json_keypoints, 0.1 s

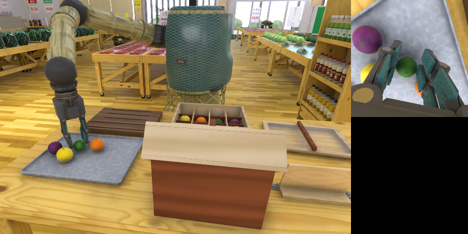R 894 -75 43, 0 1 -100, -88 47 1, 37. Base. Camera 1325 509 423, -82 -40 -42, -44 90 0
{"arm": {"points": [894.4, -75.6, 163.4, 919.0, -87.9, 43.2, 868.9, -61.4, 43.6]}, "base": [0.0, 0.0, 0.000]}

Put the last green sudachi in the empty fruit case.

{"arm": {"points": [894.1, -75.2, 162.9, 917.7, -87.1, 42.7, 869.6, -61.6, 43.0]}}
